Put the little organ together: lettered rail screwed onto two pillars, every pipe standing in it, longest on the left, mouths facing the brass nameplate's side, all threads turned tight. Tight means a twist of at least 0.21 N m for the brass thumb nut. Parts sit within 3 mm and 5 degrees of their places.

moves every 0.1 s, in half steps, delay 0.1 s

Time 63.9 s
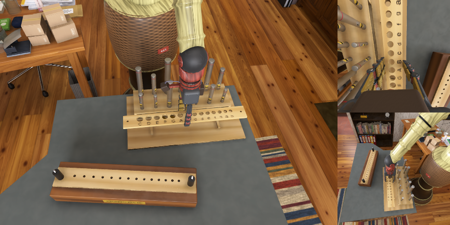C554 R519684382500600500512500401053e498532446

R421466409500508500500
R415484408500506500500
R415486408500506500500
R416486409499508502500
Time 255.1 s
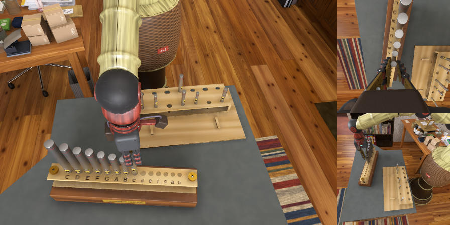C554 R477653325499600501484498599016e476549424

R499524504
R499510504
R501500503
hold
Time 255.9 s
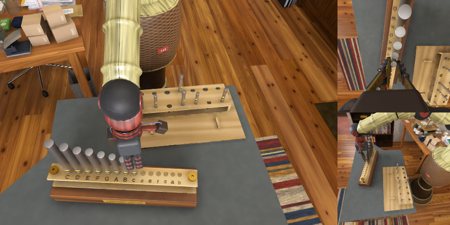C554 R477660325499600501484499599016e476552423

hold
hold
hold
hold
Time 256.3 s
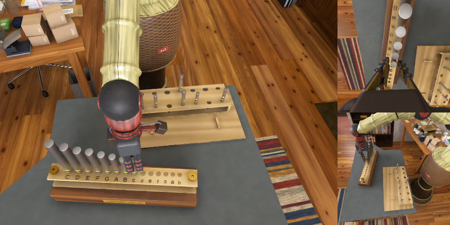C554 R477660325500600501484499599030e476552423

hold
hold
hold
hold
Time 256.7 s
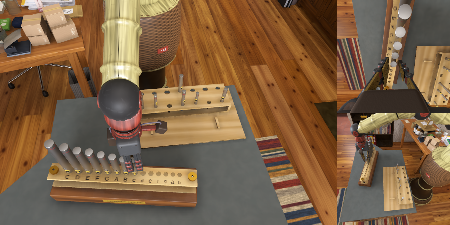C554 R477660325500600500484499599029e476552423

R501458506
R502424511500498500500
R514408538498490499500
R527430575500482500500
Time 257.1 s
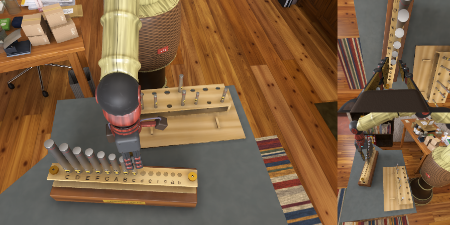C554 R477653325500600500483500599029e476547425

R539464605500474500500
R546496619502470501500
R549520626502466501500
R547522625502466501500
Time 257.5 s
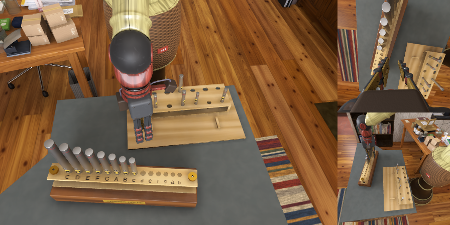C554 R483645340500600499470501595029e479529439

R546520626503466499500
R546518626503468499500
R546518626503466499500
R548518627503466499500
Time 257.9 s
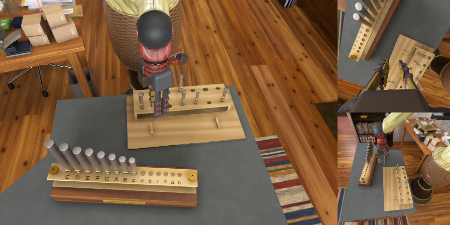C554 R494650369500600500446500584029e484518454

R549518626503466499500
R549518626502468501500
R546520626500468500500
R546520626501468498500
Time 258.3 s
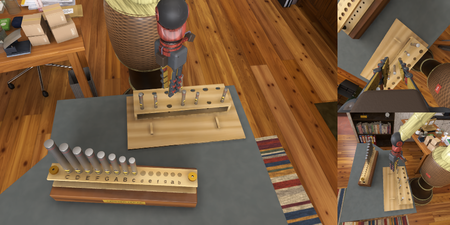C554 R504655394499600500427499568029e488511467

R544518622503468499500
R542520614503468499500
R533532589503476499500
R521544559503484499500
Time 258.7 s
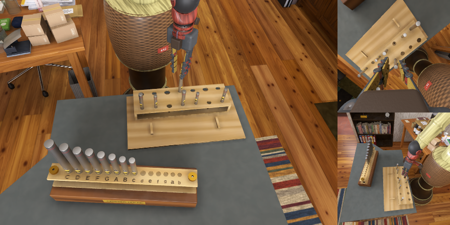C554 R514659419499600499413499550029e491507479

R510540528
R503528509
R499512502
hold
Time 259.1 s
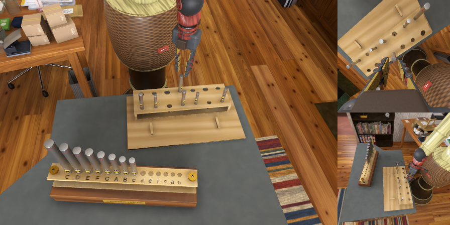C554 R517667427499600500410499544029e495510478

hold
hold
hold
hold
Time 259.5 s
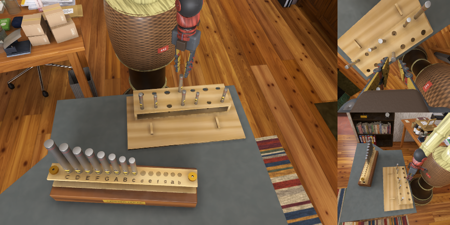C554 R517668427499600501410499544029e495510478

R497498498
R495498497
hold
hold
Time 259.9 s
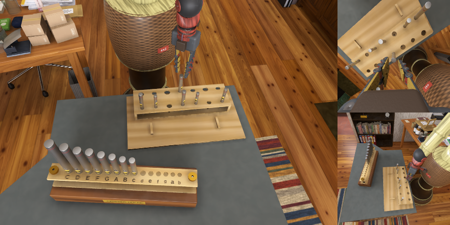C554 R517668427499600501410499544029e495510477

R499498502
hold
R499504502
R499518502
R496530502
R497534501
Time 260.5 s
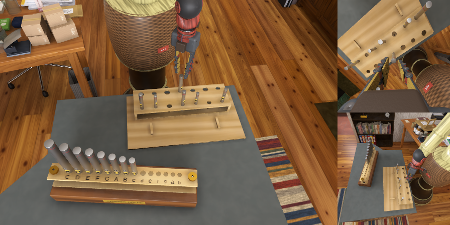C554 R517670427499600501410499544029e495511476

R497528501
hold
hold
hold
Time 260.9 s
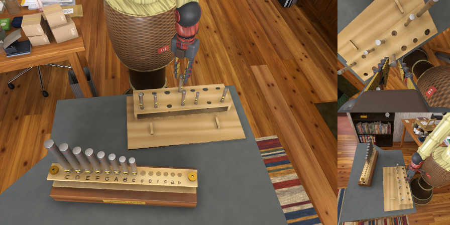C554 R516676427499600501410499544029e497515472

R499496502500498500470
R499498502
hold
hold
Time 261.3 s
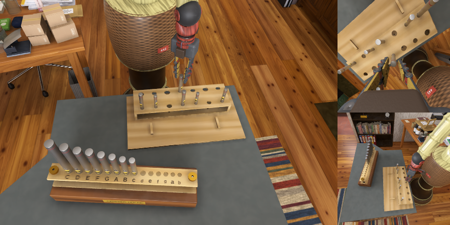C554 R516676427499600501410499543029e497514472

hold
hold
hold
hold
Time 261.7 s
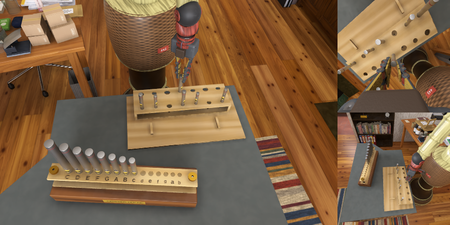C554 R516676427499600501410499543017e497514472

hold
hold
hold
hold
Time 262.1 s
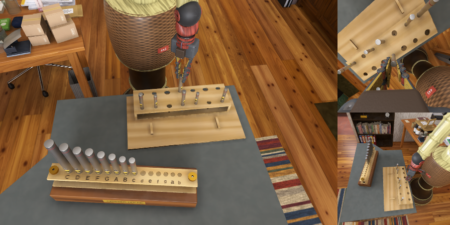C554 R516676427499600501410499543016e497515472

hold
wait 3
R498458503
R497418501
R494382494500502500500
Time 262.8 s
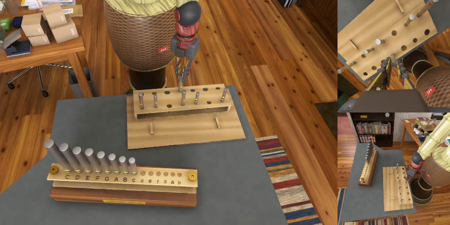C554 R516674427499600501410499543015e496513474

R490378482500506500500
R481398442500516500500
R468432403502526501500
R460464375502532501500
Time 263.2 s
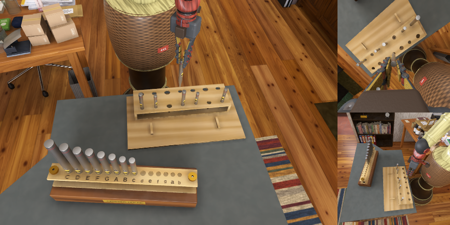C554 R515651422500600499412500547015e489503486

R457480366502536501500
R454486369499536502500
R455486372497536501500
R457486373496536499500
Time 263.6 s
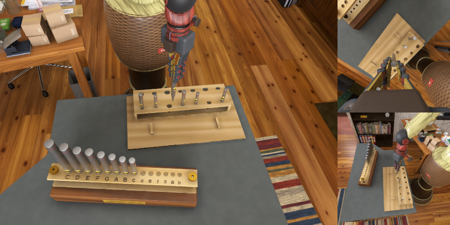C554 R507646396499600502426498567015e488508471

R458484372497536501500
R458486372497534501500
R457488369497534501500
R459488370497536501500
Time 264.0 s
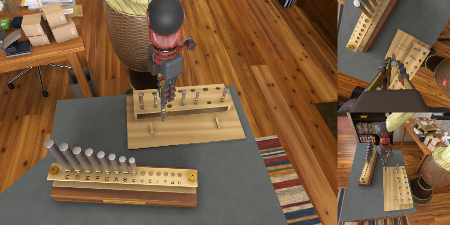C554 R498644369500600502445498583015e485517455

R459486373497536501500
R460486375496536502500
R461488381496532502500
R466492399497528501500
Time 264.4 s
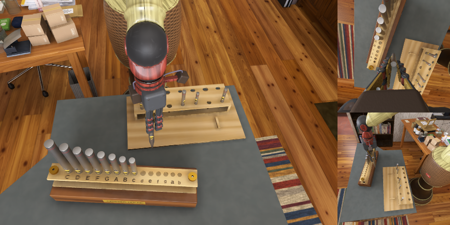C554 R489642342500600502467498595015e482530438

R475500421496522499500
R486508455496514499500
R497514483497506501500
R500510500
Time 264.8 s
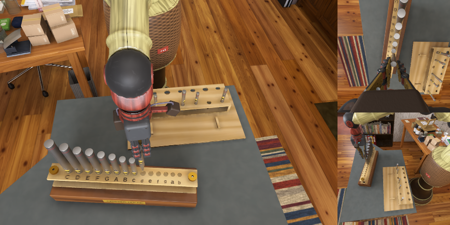C554 R484643325500600502483498599015e479545426

hold
hold
R501496503
hold
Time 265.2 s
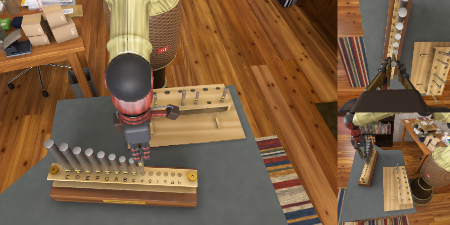C554 R484645324499600501484499599015e479546426

hold
R504496505
R503494507
R503494507
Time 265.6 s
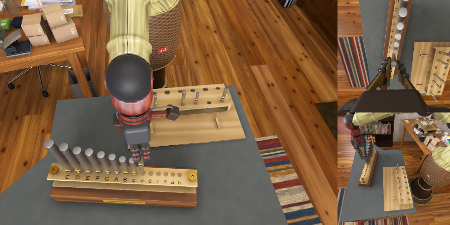C554 R484645324500600501484499599015e479546426

hold
hold
hold
R501514503
R501532503
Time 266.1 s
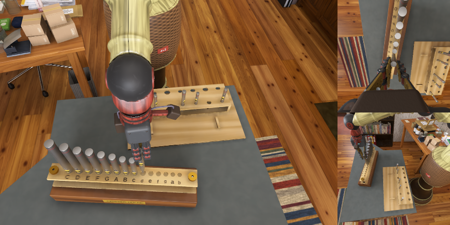C554 R484645324499600501484499599015e479546426

R499550504
R501552503
R501548503
R501540506
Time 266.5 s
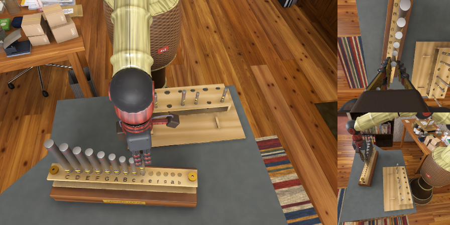C554 R484654324499600501484499599015e480550424

R501530506
R501522503
R501512503
hold
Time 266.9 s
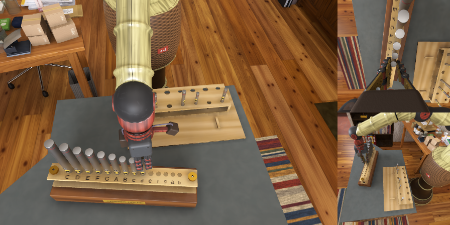C554 R484662324499600501484499599015e480553423

hold
R501498503500500500513
hold
hold
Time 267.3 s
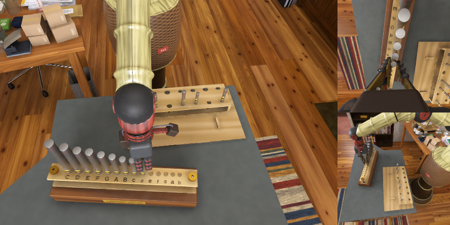C554 R484662324499600501484499599015e480554422

hold
hold
hold
hold
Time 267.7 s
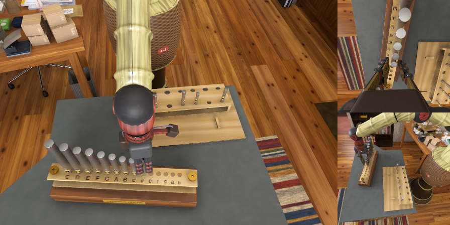C554 R484663324499600501484499599029e480554422

hold
hold
hold
R501460503
R502426508
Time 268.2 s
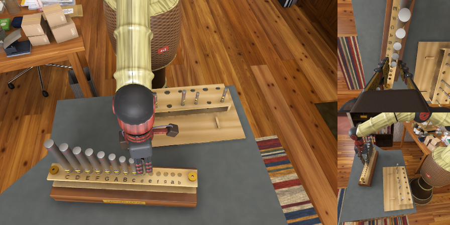C554 R484662324499600501484498599029e480554422

R497400529498504499500
R495414562500506500500
R493456591500510500500
R492506614502514501500
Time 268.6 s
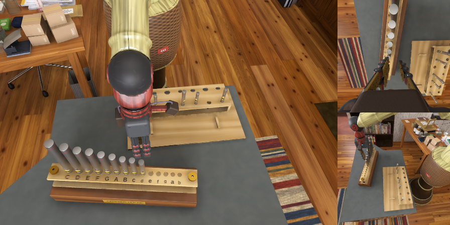C554 R483645332500600500486500599029e479541429

R490540625503516499500
R489542622503514499500
R489542622502514501500
R489542622502514501500
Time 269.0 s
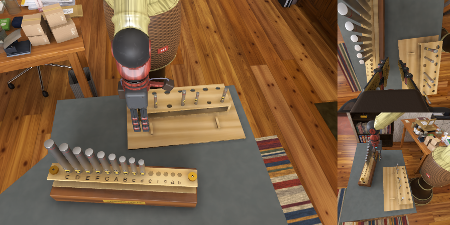C554 R482652353500600501496499600029e478527443

R491542623500514500500
R489540622500516500500
R490540620502514501500
R490538613503514499500
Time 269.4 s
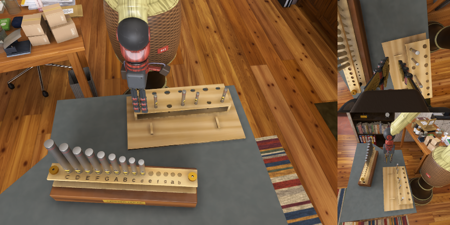C554 R479662381500600500508500600029e477519454

R492532595503512499500
R494524575500510500500
R495516552
R497508534502502501500
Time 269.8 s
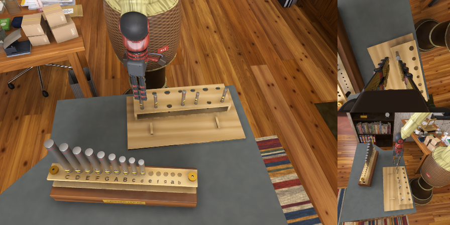C554 R478669399500600500515500599029e476516462

R499500516
hold
R501498503
hold
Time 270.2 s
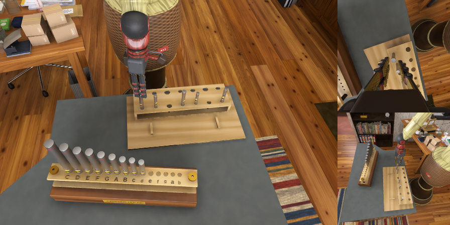C554 R477670402499600501516499599029e476516463

hold
hold
R501512503
R501526503
R501536503
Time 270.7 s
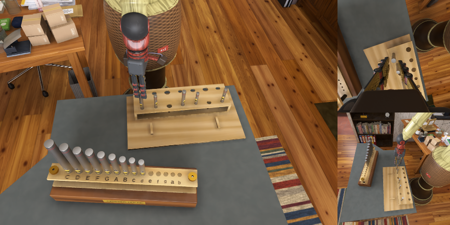C554 R477671402499600501516499599029e476516462

R502532501
R501518503
R501502503498502499500
hold
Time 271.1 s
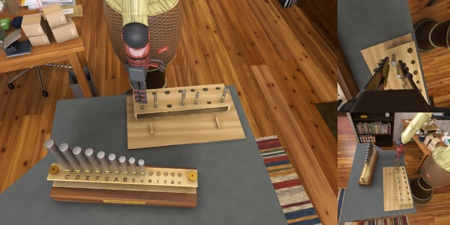C554 R478678402499600501516499599029e476520458

R499496504500500500471
hold
hold
R502498501
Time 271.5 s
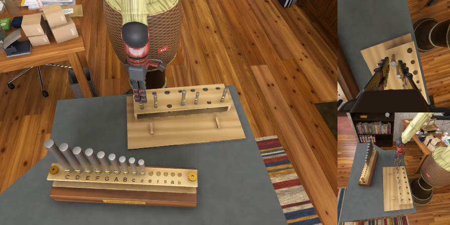C554 R477678402500600501516499599029e476520458

hold
hold
hold
hold
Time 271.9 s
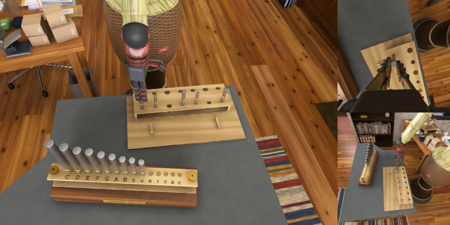C554 R477678402500600501516499599015e476520458

hold
hold
hold
hold
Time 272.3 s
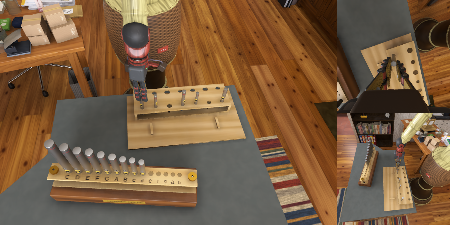C554 R477678402500600501516499599015e476520458

R501460503
R501424503
R501388496
R503378488500498500500
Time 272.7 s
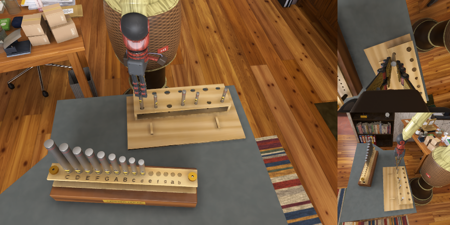C554 R477668401500600501516500599014e476516463

R509384453500494500500
R516402422503490499500
R519420398503488499500
R520426389502488501500
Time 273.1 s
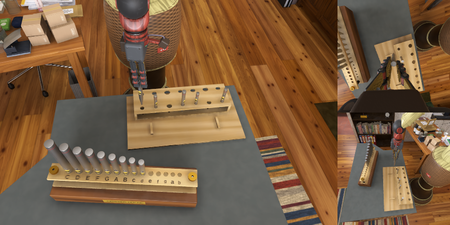C554 R479647390500600501511499599014e476508469

R518428392500486500500
R519424395498486499500
R518424397498486499500
R519424395497488501500
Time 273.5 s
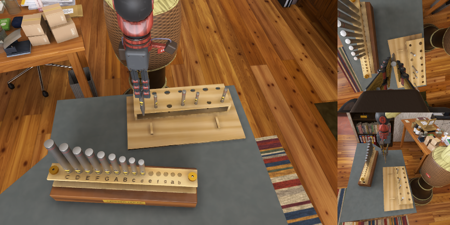C554 R483632367500600502502498600014e478512460

R520428393497486501500
R521430392497486501500
R520440389498486499500
R520458389498486499500
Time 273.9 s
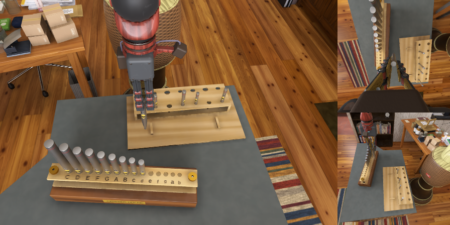C554 R487618345499600501492498600014e480519447

R519512402497488501500
R516566422497490501500
R510604456
R504610483
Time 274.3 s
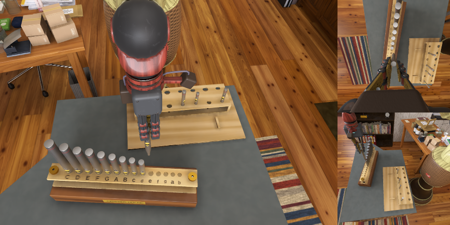C554 R490624325499600502484498599014e482537430

R501600503
R500578507
R501554506
R501534506
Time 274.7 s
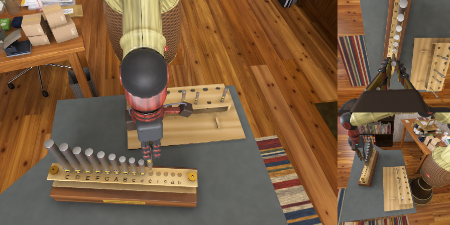C554 R490643324499600501484499599014e482545426

R501516506
hold
R501494503
hold
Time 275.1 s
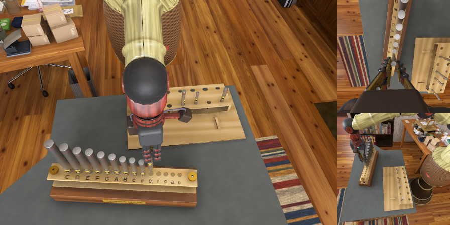C554 R490647324499600501484499599014e483547425

R501500503
R499514504
R499530504
R499546504
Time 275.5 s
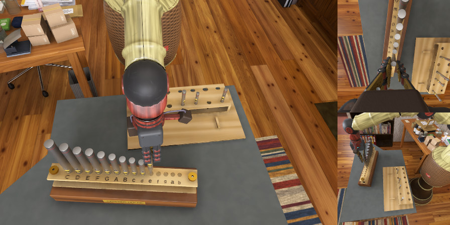C554 R490649324499600501484499599014e483548425

R501554503
R502552504
R502542504
R502528504
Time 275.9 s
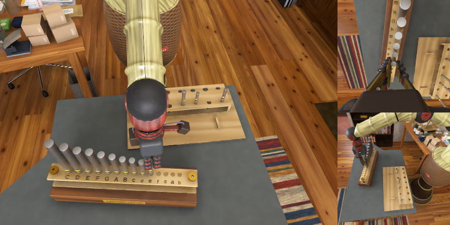C554 R490660324499600501484499599014e483553423

R499520504
R499512504
hold
hold
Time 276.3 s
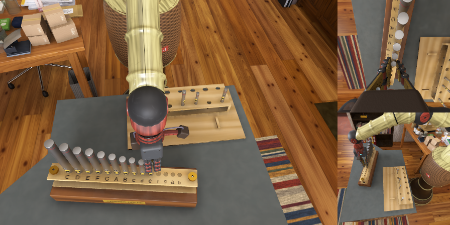C554 R490664324499600501484499599014e483555422

hold
hold
R501496503500500500513
hold
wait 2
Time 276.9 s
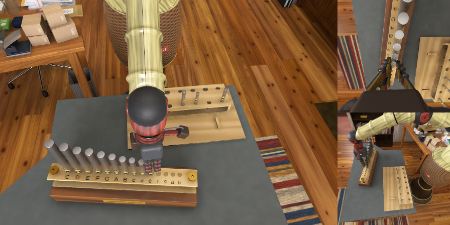C554 R490664324499600501484499599016e483555422

hold
hold
hold
hold
R501462503
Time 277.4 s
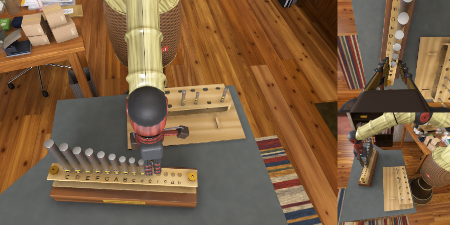C554 R490664324500600501484499599028e483555422

R503428507500498500500
R508400524498494499500
R515408553500486500500
R527448582500478500500
